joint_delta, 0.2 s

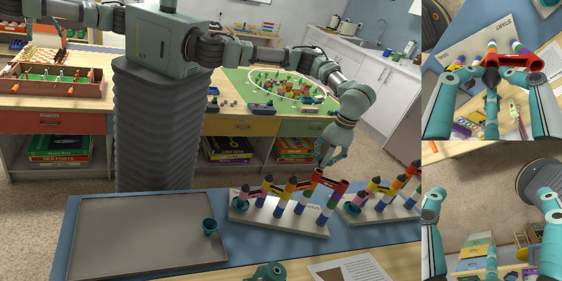R joints 96 25 74 115 36 124 -95, 164 -587 368, 0 0 -100, 0 100 0, 142, tips 0 -82 147, 71 41 147, -71 41 147. L joints 83 128 -89 89 -118 104 49, 40 719 278, 0 -1 -100, -50 87 -1, 25, tips 0 20 146, 18 -10 146, -18 -10 146. Torso joints 443. Base. Camera 906 669 777, -76 -33 -55, -50 85 17

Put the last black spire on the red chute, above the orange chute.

L500503500502498497500485t500479489i475515484m524514485 B500500500
